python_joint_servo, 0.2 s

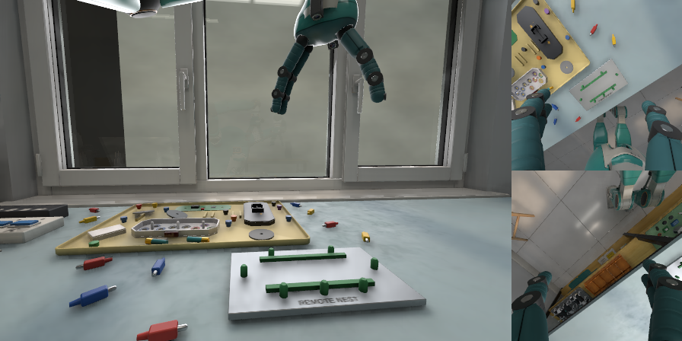R joints 137 102 -72 134 122 -99 -25, 346 -270 237, 0 0 -100, 0 100 0, 126, tips 0 -75 146, 12 74 147, -12 74 147. L joints 143 69 -84 101 -64 97 -26, 489 150 262, 0 0 -100, 0 -100 0, 126, tips 0 75 145, 12 -74 147, -12 -74 147. Torso joints 318. Base. Head 34 6. Camera 163 52 183, 82 56 -10, 56 -83 0
right.servo_j([2.390, 1.782, -1.263, 2.330, 2.137, -1.736, -0.437])
right.gripper.move(0.126)
right.move_thumb(0.000, -0.075, 0.146)
right.move_index(0.012, 0.074, 0.147)
right.move_middle(-0.012, 0.074, 0.147)
left.servo_j([2.503, 1.202, -1.460, 1.759, -1.111, 1.700, -0.452])
left.gripper.move(0.126)
left.move_thumb(0.000, 0.075, 0.145)
left.move_index(0.012, -0.074, 0.147)
left.move_middle(-0.012, -0.074, 0.147)
torso.move(0.318)
base.move(0.000, 0.000, 0.000)
head.move(0.598, 0.099)

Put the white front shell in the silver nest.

right.servo_j([2.391, 1.781, -1.262, 2.331, 2.138, -1.737, -0.436])
left.servo_j([2.497, 1.221, -1.455, 1.773, -1.114, 1.702, -0.478])
